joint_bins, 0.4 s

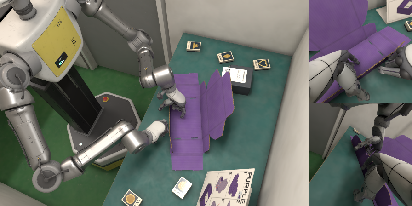R joints 35 47 -53 110 65 -47 -17, 574 -108 25, 8 11 -99, 30 95 13, 44, tips 12 11 131, 16 96 131, 7 47 80, -11 43 71. L joints 34 14 -41 101 25 -96 75, 587 5 39, -32 -33 -89, -90 -19 39, 64, tips 10 3 134, 18 -108 134, 7 -47 80, -11 -44 71. Torso joints 759. Base. Camera 874 -487 1188, -29 39 -87, 91 39 -13

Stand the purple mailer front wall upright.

142 137 135 101 173 128 89 104 128 128 128 129 127 128 128 128 128 128 128 128 128 128 128 128 128 128 128 142 128 128 128 128 130 129 128 128 128 128 128 128 128 128 128 128
